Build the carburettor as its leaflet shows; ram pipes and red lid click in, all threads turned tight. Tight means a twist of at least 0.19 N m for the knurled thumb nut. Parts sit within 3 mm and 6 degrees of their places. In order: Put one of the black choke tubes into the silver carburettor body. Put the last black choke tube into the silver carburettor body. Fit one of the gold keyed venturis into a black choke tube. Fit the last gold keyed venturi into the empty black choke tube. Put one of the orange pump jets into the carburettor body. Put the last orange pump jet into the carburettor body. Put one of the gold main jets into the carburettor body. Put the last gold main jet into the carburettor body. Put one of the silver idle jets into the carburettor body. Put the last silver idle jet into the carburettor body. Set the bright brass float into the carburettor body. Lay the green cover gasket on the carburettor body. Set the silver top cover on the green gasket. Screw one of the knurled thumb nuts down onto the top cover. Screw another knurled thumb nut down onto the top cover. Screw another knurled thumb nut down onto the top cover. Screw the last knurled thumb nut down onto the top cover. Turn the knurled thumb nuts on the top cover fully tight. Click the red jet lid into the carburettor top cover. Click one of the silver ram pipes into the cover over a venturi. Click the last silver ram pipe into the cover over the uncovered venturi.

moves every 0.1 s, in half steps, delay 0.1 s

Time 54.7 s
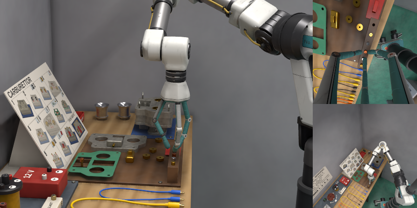C516 R515637616500600500595500467020t500483700i514508700m485508700e521517691

hold
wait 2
R504498501
hold
hold
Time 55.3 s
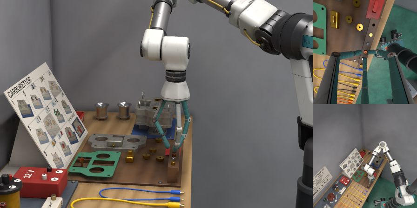C516 R515637616500600500595500467020t500483700i514508700m485508700e521517691

hold
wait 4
R503510497
R505520498
R507528498
